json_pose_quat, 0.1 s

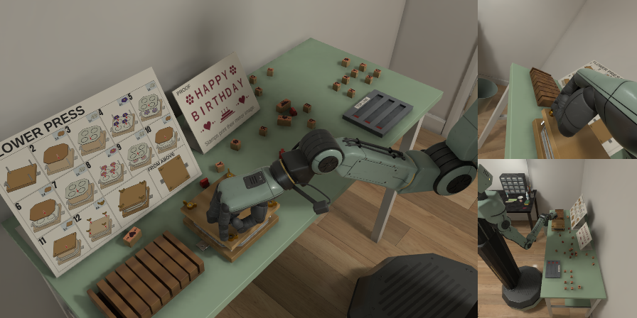R 297 633 77, 11 36 -92, 34 86 38, 0, tips 28 53 96, 23 57 148, 8 53 89, -13 48 80. Base. Camera -179 922 823, 60 -41 -69, -57 -82 -1
{"arm": {"position": [0.297, 0.633, 0.077], "rotation": [0.023, 0.181, 0.964, 0.193], "gripper": 0.000, "thumb": [0.028, 0.053, 0.096], "index": [0.023, 0.057, 0.148], "middle": [0.008, 0.053, 0.089], "ring": [-0.013, 0.048, 0.080]}, "base": [0.000, 0.000, 0.000]}

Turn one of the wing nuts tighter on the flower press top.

{"arm": {"position": [0.295, 0.634, 0.078], "index": [0.023, 0.054, 0.146]}, "base": [0.000, 0.000, -0.002]}
